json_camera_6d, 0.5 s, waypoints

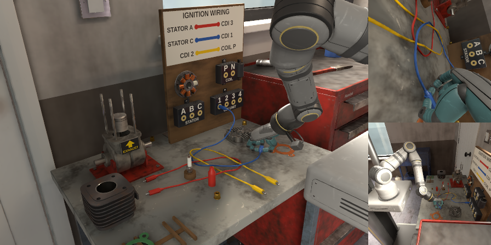R 231 87 880, 19 68 70, -93 -10 35, 0, tips 15 30 89, 16 49 91, 6 37 53. Base. Camera 440, -5 -92 -39
{"arm": {"position": [0.231, 0.087, 0.880], "rotation": [-0.314, 0.722, -0.617, -0.931, -0.104, 0.351], "gripper": 0.000, "thumb": [0.015, 0.030, 0.089], "index": [0.016, 0.049, 0.091], "middle": [0.006, 0.037, 0.053]}, "base": [0.000, 0.000, 0.000]}

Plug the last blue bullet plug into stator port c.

{"arm": {"position": [0.231, 0.092, 0.882], "rotation": [-0.313, 0.721, -0.618, -0.931, -0.105, 0.349], "gripper": 0.003, "thumb": [0.015, 0.028, 0.090], "index": [0.016, 0.050, 0.091], "middle": [0.006, 0.037, 0.053]}, "base": [0.000, 0.000, 0.000]}
